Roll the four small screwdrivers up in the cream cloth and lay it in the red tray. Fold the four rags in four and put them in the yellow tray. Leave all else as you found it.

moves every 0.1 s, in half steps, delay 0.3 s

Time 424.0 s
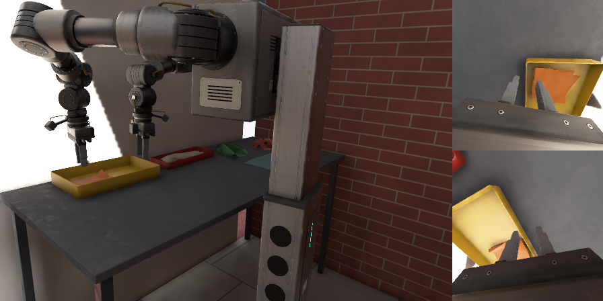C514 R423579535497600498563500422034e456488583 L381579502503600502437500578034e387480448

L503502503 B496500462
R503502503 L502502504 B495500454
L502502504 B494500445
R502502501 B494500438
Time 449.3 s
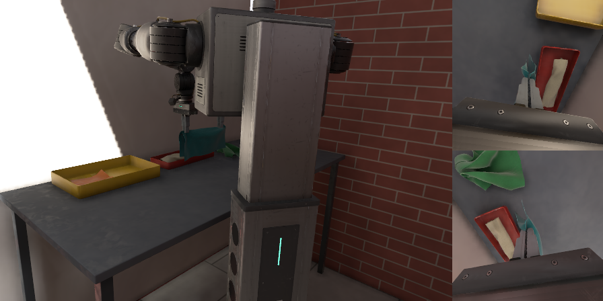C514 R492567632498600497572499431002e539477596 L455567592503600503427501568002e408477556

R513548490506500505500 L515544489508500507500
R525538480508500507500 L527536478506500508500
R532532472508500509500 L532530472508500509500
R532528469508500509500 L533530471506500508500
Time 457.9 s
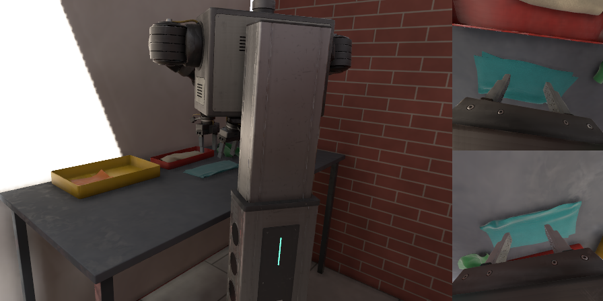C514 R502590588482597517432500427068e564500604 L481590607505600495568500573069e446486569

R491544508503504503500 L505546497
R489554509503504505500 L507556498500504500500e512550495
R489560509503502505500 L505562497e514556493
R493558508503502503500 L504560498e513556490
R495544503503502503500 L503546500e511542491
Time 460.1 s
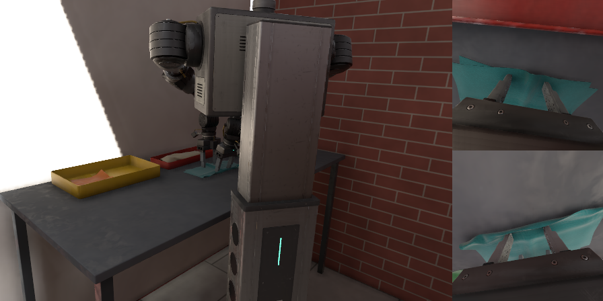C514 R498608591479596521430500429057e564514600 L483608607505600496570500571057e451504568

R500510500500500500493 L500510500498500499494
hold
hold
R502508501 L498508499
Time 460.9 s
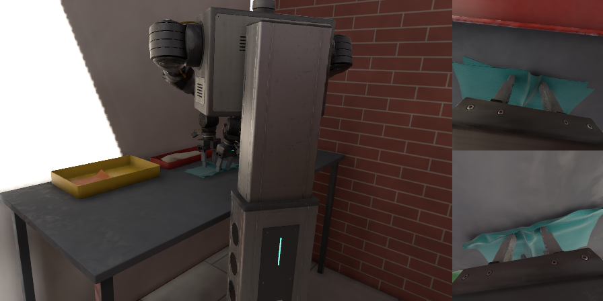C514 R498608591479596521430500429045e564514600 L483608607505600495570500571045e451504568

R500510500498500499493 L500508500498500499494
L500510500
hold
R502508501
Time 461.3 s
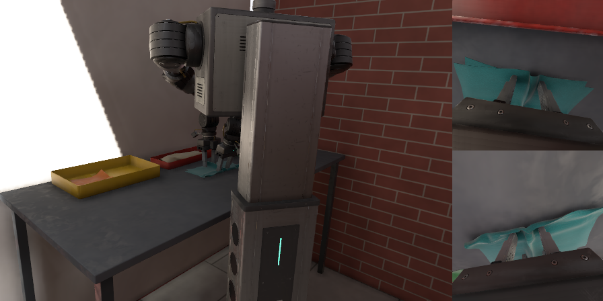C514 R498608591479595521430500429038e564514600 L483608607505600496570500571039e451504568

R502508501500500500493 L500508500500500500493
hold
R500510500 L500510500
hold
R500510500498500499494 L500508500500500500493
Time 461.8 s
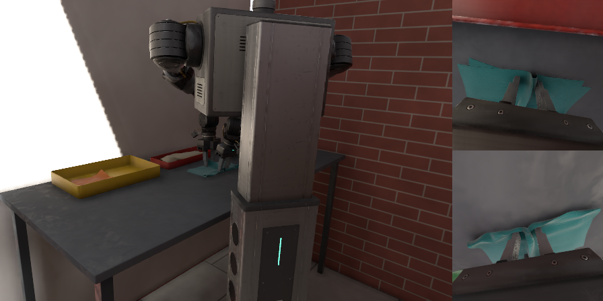C514 R498608591479596521430500429031e564514600 L483608607505600495570500571032e451504568

hold
L500510500
R502508501500500500500
R502510501500500500493 L498510499498500499494
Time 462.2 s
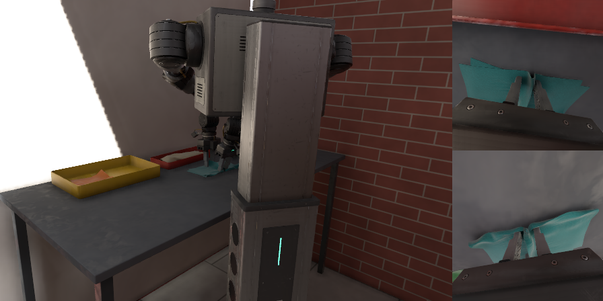C514 R498608591479596521430500429025e564514600 L483608607504600496570500571025e451504568

hold
hold
L500508500
R500510500500500500493 L500510500500500500493
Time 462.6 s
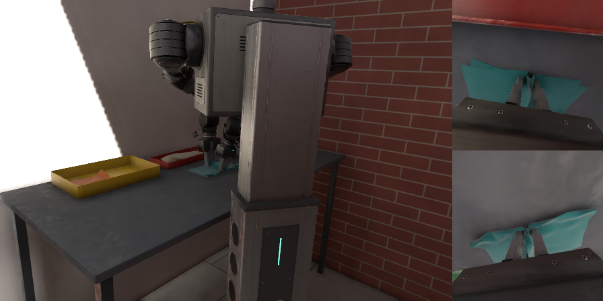C514 R498608591479596521430500429019e564514600 L483608607504600496570500571020e451504568

hold
hold
hold
R502510501498500499494 L500508500498500499494
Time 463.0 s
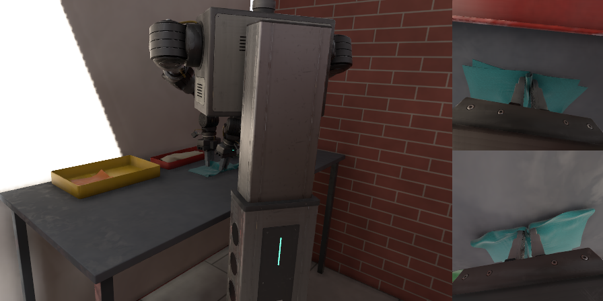C514 R498608591479596521430500429013e564514600 L483608607505600496570500571013e451504568

R502510501498500499494 L500508500498500499494
L497510500
hold
hold
hold
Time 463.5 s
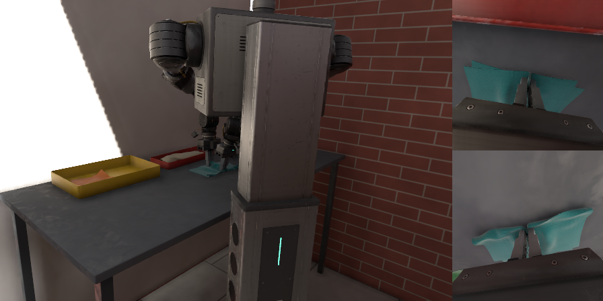C514 R498608591479596521430500429006e564514600 L483608607505600496570500571005e451504568

hold
hold
hold
hold
hold
hold
hold
hold
hold
R502512501
hold
R502510501
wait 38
R503502500 L497500500
R506490500 L496488499
R504474498 L497470500499498502495
R503458497500498500500 L499456502
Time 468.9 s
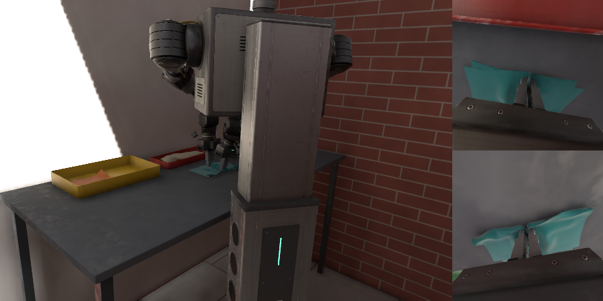C514 R498608591479596520430500429006e564514600 L483608607505600495570500571005e451504568

R501450498 L500448500
R503450500 L498450499
R500450500e492456509 L497450500
R498452499 L499450502
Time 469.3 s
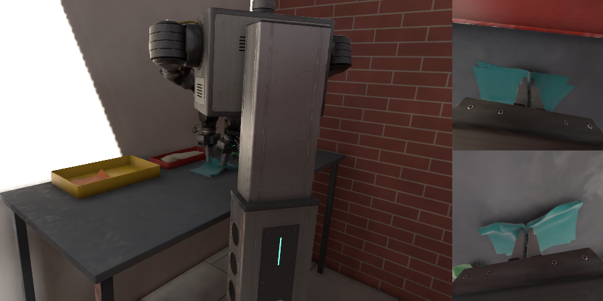C514 R499601591479596520430500428005e564511601 L483601607505600495570501572004e449499568

R500450500 L499450502
R501450498 L498450499
R503452500498498499500 L500450497500498500500
R501452498498494499500 L498450499500494500500
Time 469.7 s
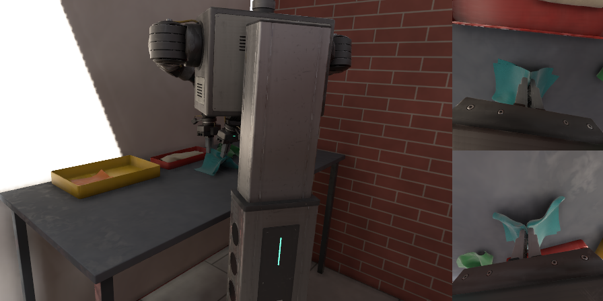C514 R499591591479596520431500428005e564503603 L483590607505600495570500572004e445492569

R502452501500490500500 L497450497500490500500
R503452503500484500500 L495452493500484500500
R505458504500480500500 L496458489500478500500
R506466502500474500500 L495466485500474500500
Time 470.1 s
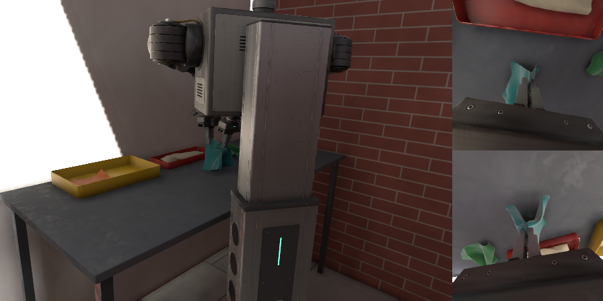C514 R499580591478596519432500426005e564495604 L482580606505600495568500574004e442484569

R506472502500472500500 L495472485500472500500
R506476505500470500500e525470505 L493476486500472500500e474480493
R506480505498472499500e523476504 L495480485500472500500
R506484505498472499500e521480503 L496482486500470500500
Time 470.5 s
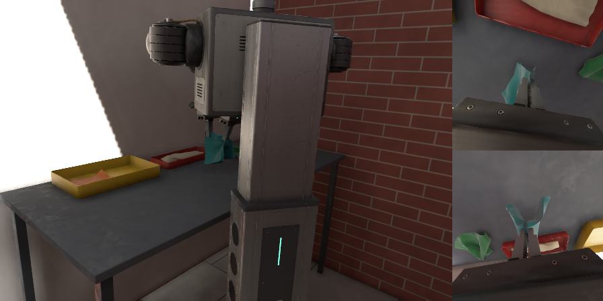C514 R500572592475596516445500417005e568489606 L481571604506600496556500583004e437479568

R505486504500472500500e523486504 L497486485500470500500
R503488505500472500500e520488504 L497490485499472502500
R503490505500472500500 L496490483500472500500
R502494504500472500500 L497492485498472499500e484488494
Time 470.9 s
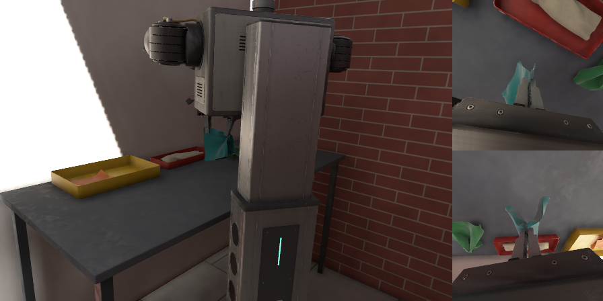C514 R501567593473596511462500407005e573485607 L480567601506600498538500593004e433476566

R500494506500472500500 L497494485498472499500e488482495
R500496506500472500500 L499496483500472500500e488484495
R502498504500472500500 L499498480500470500500e487492494
R500496506500472500500 L497496482500470500500e487496494
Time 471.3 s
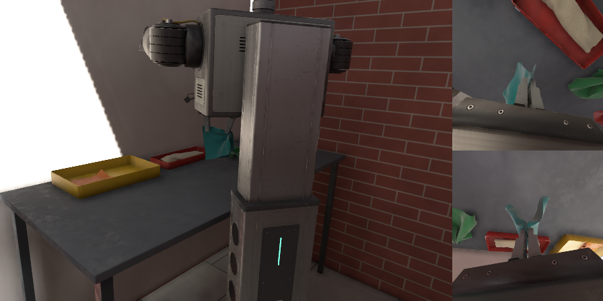C514 R502565594471596505482500402005e577483607 L480565598507600499519500598004e429476565

R500494506500472500500 L497496485499472502500e490502497
R502494504500474500500 L497496485500474500500e485502495
R503498503500480500500 L498498487500480500500
R502502501500488500500 L499500492500486500500
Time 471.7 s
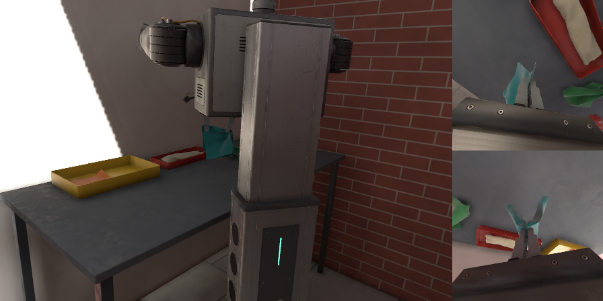C514 R502564595471596499501500400005e579482607 L479564594507600500498500600004e427473564

R502502501501494498500 L500502494
hold
hold
hold
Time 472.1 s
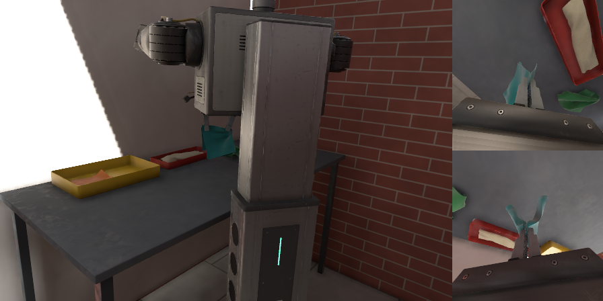C514 R502563595471596496514500401005e580481607 L479563592507600501485500599004e425474564

hold
hold
hold
B500500503
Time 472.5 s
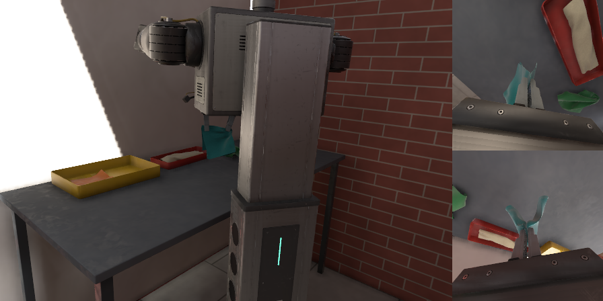C514 R502563595471596496514500401005e580480607 L479563592507600501485500599004e424474564

B500500511
B500500523
R498502499 L496502499 B500500536
B500500548
R496502499 B499500558
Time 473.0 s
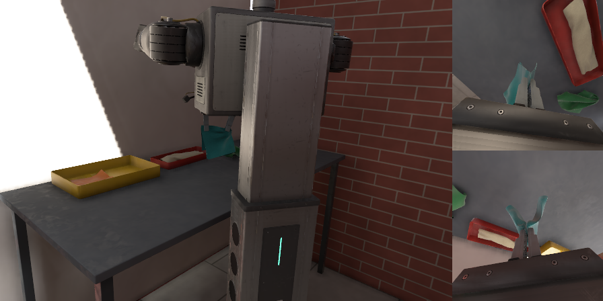C514 R501563595471596496515500401005e578480608 L478563592507600501484500599004e424474562

L496502499 B499500566
R500502497 L497500497 B499500573
R500502497 B500500578
B500500581
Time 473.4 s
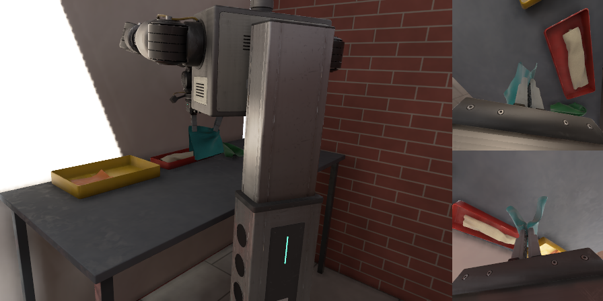C514 R486563591472596492528500404005e561480613 L464563585507600502472500596004e413474549

B499500581
L498502499 B499500579
B499500577
B499500573
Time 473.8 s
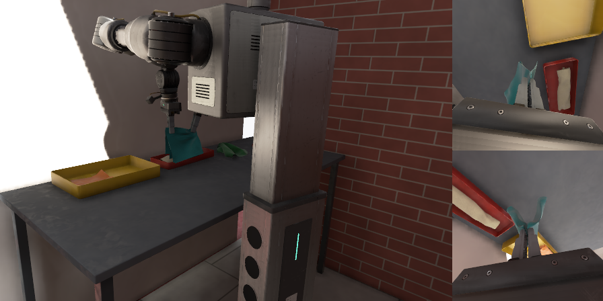C514 R461563579475596486548500412005e530480618 L441563568506600503451500587004e400474522

B499500564
B499501556
L502502501 B499501546
B499501534
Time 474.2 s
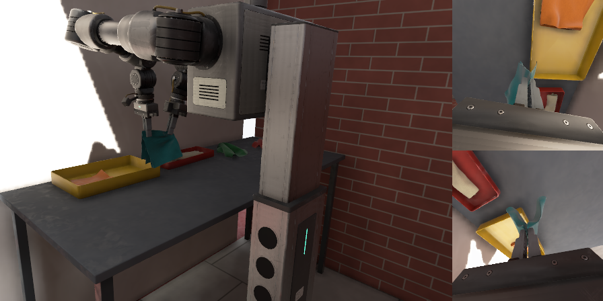C514 R440563562478596481566500425005e499480615 L423563547505600505434500575004e393474493

R505502504 B499501521
L503500503 B499501509
R503502505
hold
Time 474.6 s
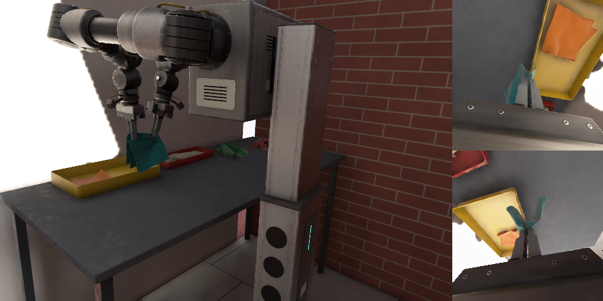C514 R429563549481596478576500435005e480480610 L415563532505600505424500565004e393474475

hold
L498502499
hold
hold
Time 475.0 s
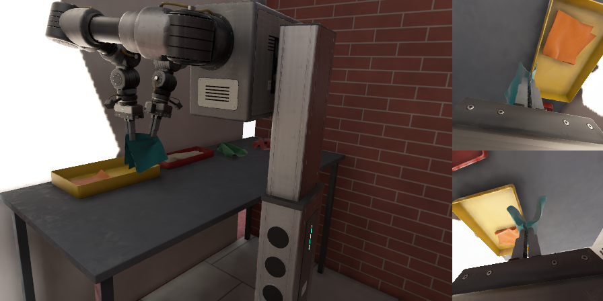C514 R429563548481596478577500436005e478480609 L415563531504600505423500564004e393474473

hold
B500500500
R500502500 L500502500
hold
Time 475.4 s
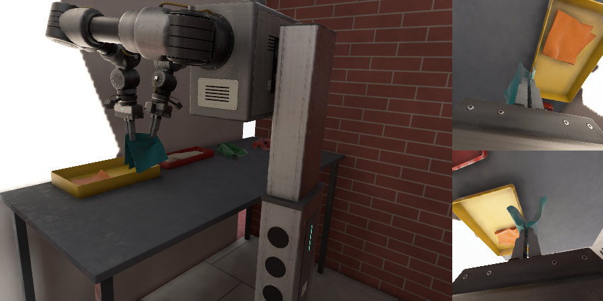C514 R429563548481596478577500436005e479480609 L414563531504600505423500564004e393474473

hold
hold
hold
hold
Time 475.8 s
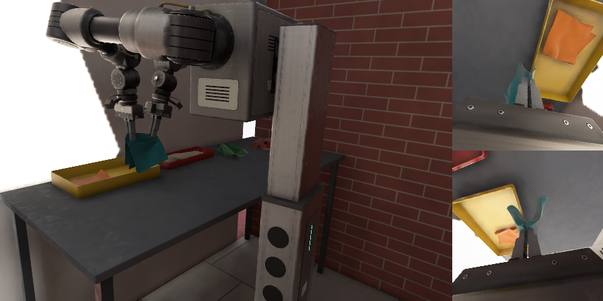C514 R429563548481596478577500436005e478480609 L414563531504600505423500564004e393474473

R493500508503500503500 L493500508503500503500
R483498517505500507500 L483498517505500507500
R471496528508500509500 L471496531508500509500
R463494537509500511500 L465494538509500511500
R459494541510500513500 L459494541511500515500
R459494541511502515500 L459494541511500515500
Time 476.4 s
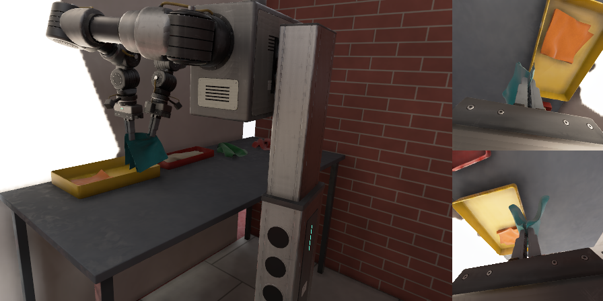C514 R427563550480596479577503436005e479480609 L413563532502600507423497564004e393474473

R458494540513502516500 L458496543513500516500
R458496540513500516500 L458496543513500516500
R458500540513500516500 L456500542513500516500
R456502542513500516500e500494500 L456502542514500515500
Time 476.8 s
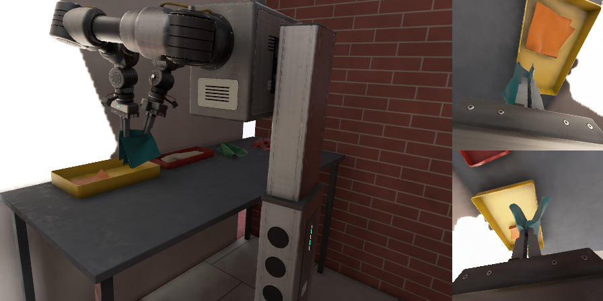C514 R420561558471595486576513437005e479479610 L405561540494599514424487563004e395473475

R456502539513500516500 L458504540515500516500
R455502540514500517500 L458504540514500517500e505500507
R457506537515500516500 L458506540514500517500
R458508540514500517500 L458506540514500517500
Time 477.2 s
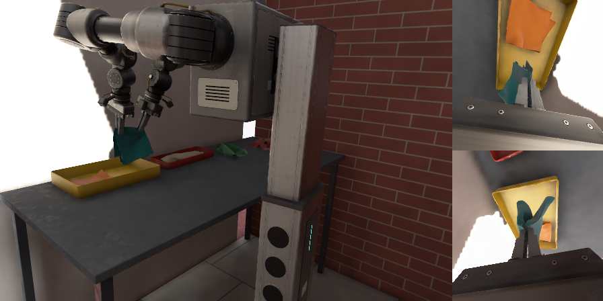C514 R411561566461592494574527438005e480479611 L397561549484596522426474562004e396474478

R458512540514500517500 L457512537514500517500
R459516539514500517500 L457516537514500517500
R461524533513500516500 L460524534514500517500
R465530528511500515500 L465530528514500517500
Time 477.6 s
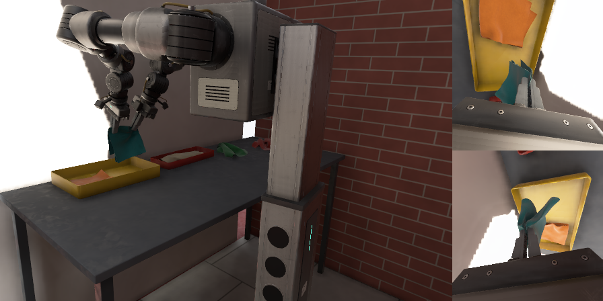C514 R402561574451587503570541442005e479480610 L388561557473591531430459559004e397475480

R475526520509500511500 L475526520511500512500
R487518512506500508500 L487518512506500508500
R495506506 L493508505
hold
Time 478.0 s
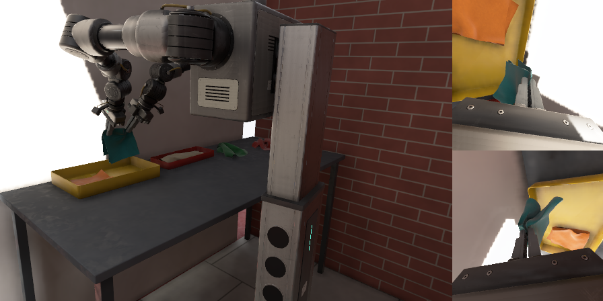C514 R394566581442581510565553446005e479485610 L380566564463584539435446554004e398481481

R500500500
hold
hold
hold
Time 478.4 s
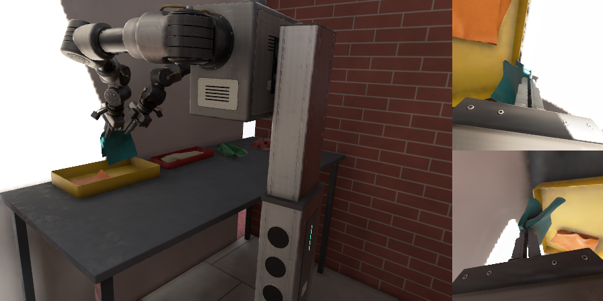C514 R392568583439579512563557448005e479487610 L378568566460582542437443553004e398484482

hold
hold
hold
hold
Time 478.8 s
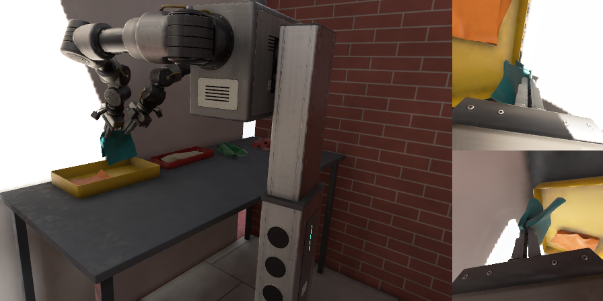C514 R392568583439579512563557448005e479487610 L378568566460582542437443553004e398484482

hold
hold
hold
hold
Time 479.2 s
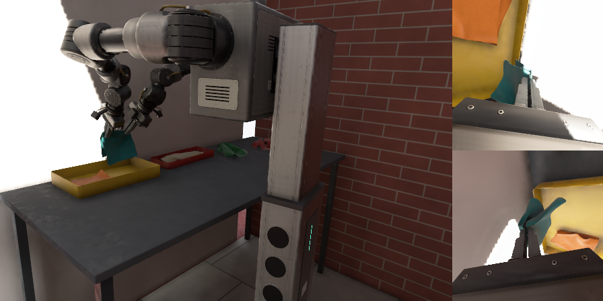C514 R392568583439579512563557448005e479487610 L378568566460582542437443553004e398484482

R496506502 L496506502
R489514504 L490512505
R482522506502502501500e488508487 L482522508
R478528510 L478528510503500500500
R481532507 L482534508
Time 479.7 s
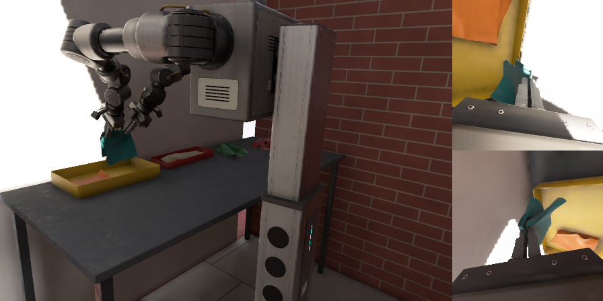C514 R392568583439578512563557448005e479488610 L378568566460582542437443553004e398484482

R486536507 L486536507
R495540503 L495540503e509520511
R499540502 L499538502e508518507
R505538497 L505536497
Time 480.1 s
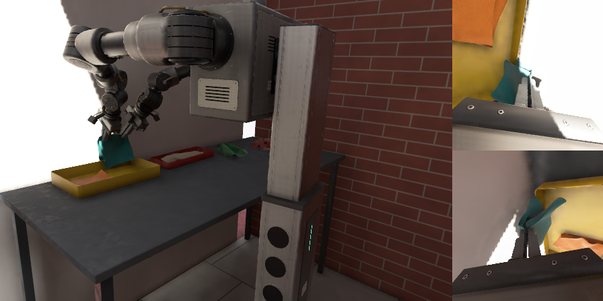C514 R388574585439578513563558447005e477492607 L374574568461582542437443552004e399490483

R511532491 L511534491
R520518483 L517520483
R527506478 L525506477
R529500475498500499500 L531498474498500499500
